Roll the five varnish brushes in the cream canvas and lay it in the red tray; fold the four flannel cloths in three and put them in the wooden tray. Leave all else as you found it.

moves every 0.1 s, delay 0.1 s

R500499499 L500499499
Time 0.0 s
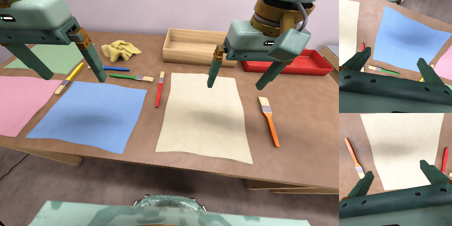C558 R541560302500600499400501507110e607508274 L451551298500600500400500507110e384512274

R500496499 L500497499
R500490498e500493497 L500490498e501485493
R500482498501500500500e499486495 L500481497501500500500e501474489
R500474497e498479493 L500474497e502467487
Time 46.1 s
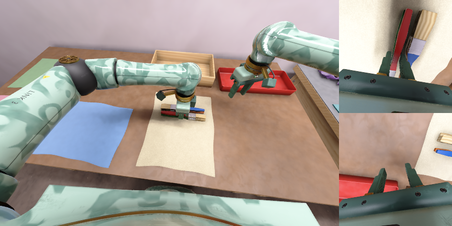C558 R570603333500600499404499472045e617544278 L514621318500600500514500599020e443557307

hold
hold
L497490500
L494480501
L486474503500498500500
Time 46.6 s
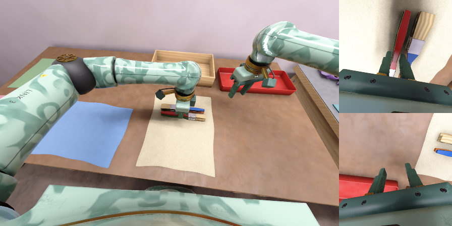C558 R570603333499600499404499472045e617544278 L514619318500600500514500599020e442557307

L477473504500495500500
L466475507500490500500
L459478510500486500500
L453482511500483500500e457487494
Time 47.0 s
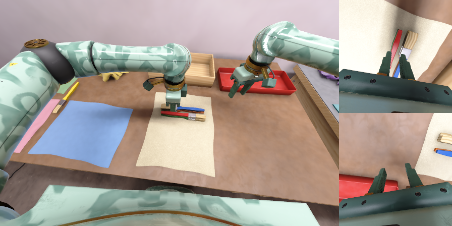C558 R570603333499600499404499472045e617544278 L501608321501600500501500600020e429547308

L451486510500483501503e457490491
L450490510500483501500
L450492511499483501500
L449494511499483501500
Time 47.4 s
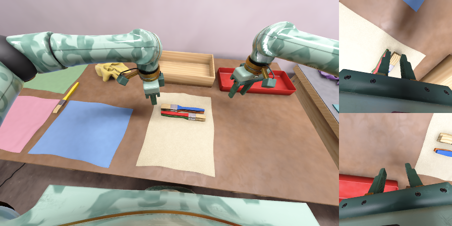C558 R570603333499600499404499472045e617544278 L481603326500600500477500597023e411543304

L448495511500484501500
L449496510500484500500
L449497511500484500503
L449499511500484501500
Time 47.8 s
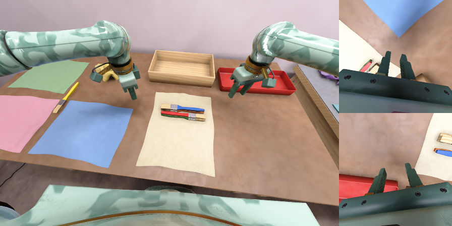C558 R570603333499600499404499472045e617544278 L459601331501600500455500589026e395542295

L449500511500484501500
L449501510500484501500
L449501510500484501500
L449502510500484501500
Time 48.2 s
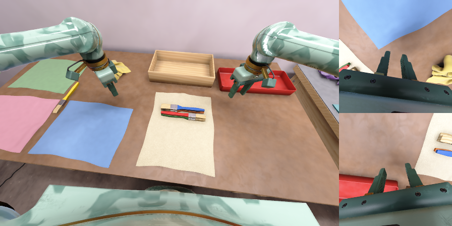C558 R570603333499600499404499472045e617544278 L438602336500600500435500576026e385542286

L450503510500484500504
L450504510500484500500
L450504510500484501503
L450506510500484501500
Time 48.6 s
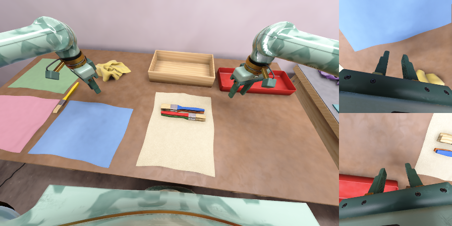C558 R570603333499600499404499472045e617544278 L418603341500600500419500559031e379542279

L450507510500484501500
L450508510500483500500
L451508510500483500503
L452510510500483501500
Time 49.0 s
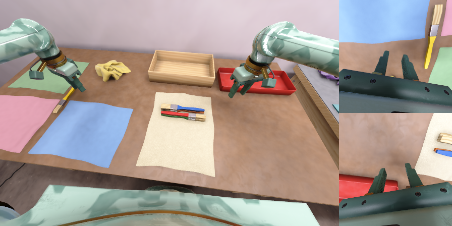C558 R570603333500600499404499472045e617544278 L397607346501600499407501538034e376544276

L453512510501484501500
L458514509501485501500
L465515507500488501500
L475516506500493501500
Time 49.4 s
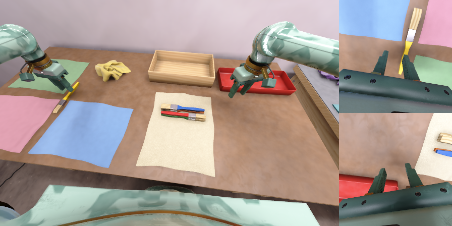C558 R570603333500600499404499472045e617544278 L379612350500600499402500518034e378547278

L484516504
L492510502
hold
hold
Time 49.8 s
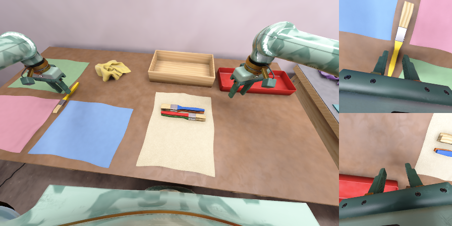C558 R570603333500600499404499472045e617544278 L374617351500600500401500515034e379549280

hold
hold
hold
L500507500
L499514500
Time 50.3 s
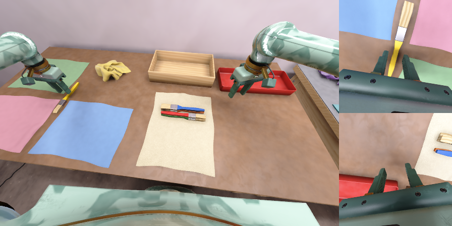C558 R570603333500600499404499472045e617544278 L374617351500600500401500515034e379550280

L499518500
L499516500
L499510499
hold
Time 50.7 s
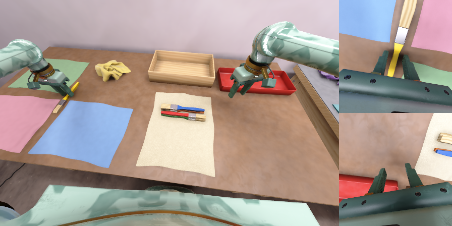C558 R570603333500600499404499472045e617544278 L374623351500600500401500515034e381552281

hold
L500499500500500500496
hold
L501499500500500500496
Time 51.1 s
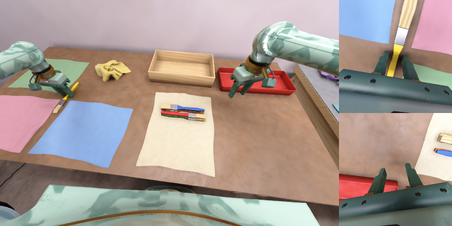C558 R570603333500600499404499472045e617544278 L374624351500600500401500515030e381553281

L500500499500500500496
L500500499500500500496
L500500499500500500496
L500499500500500500496
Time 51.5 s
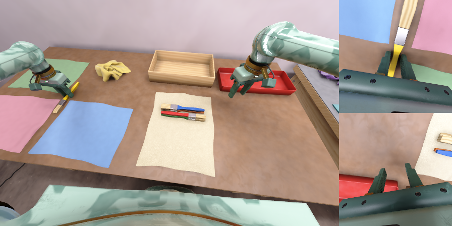C558 R570603333500600499404499472045e617544278 L374624351500600500401500515022e381553281

L500499500500500500496
L500499500501500500496
L500499499501500500496
L500499499500500500496
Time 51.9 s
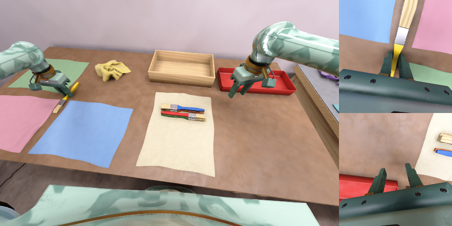C558 R570603333500600499404499472045e617544278 L374624351500600500401500515014e381553281

L500500499500500500496
hold
L500500499500500500497
L500500500500500500497
L500500500500500500497
L500500500500500500497
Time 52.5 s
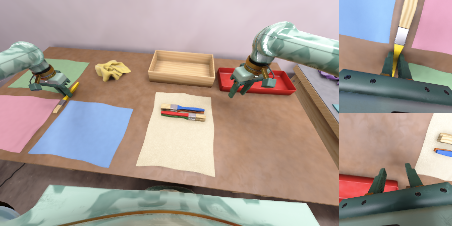C558 R570603333500600499404499472045e617544278 L374624351500600500401500515012e381553281

L500500499500500500497
L500500499500500500497
L500500499500500500497
L500500500500500500497
L500500500500500500497
L500500499500500500497
L500500499500500500497
L500500499500500500505
L501498500
L503490499e497492499
L506481499
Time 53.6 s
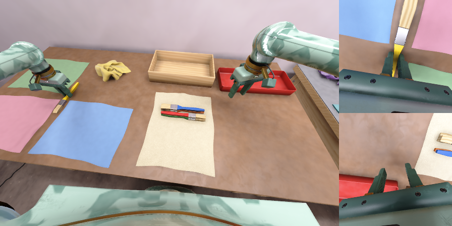C558 R570603333500600499404499472045e617544278 L375623351500600500401500516012e380551280

L514475498
L525473496
L535475495500501500500
L543478493500504499500
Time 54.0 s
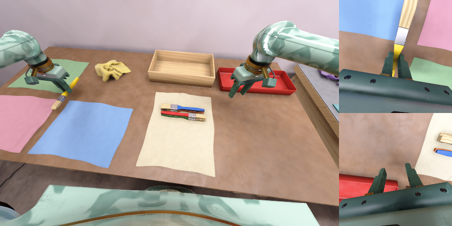C558 R570603333500600499404499472045e617543278 L384612350499600501401499516012e377546277

L547482492499509499500
L549484492499514499500
L550487493499517500500
L550490493500519500500
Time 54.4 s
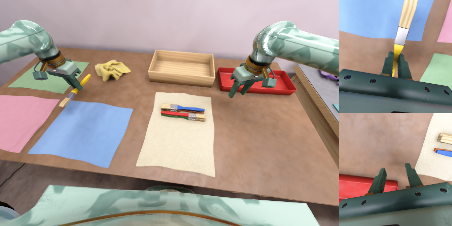C558 R570603333500600499404499472045e617543278 L404606346500600500406500533012e378544278

L549492492500519499500e509494512
L548493492500519499500
L547494492500518499500
L547495493500518500500
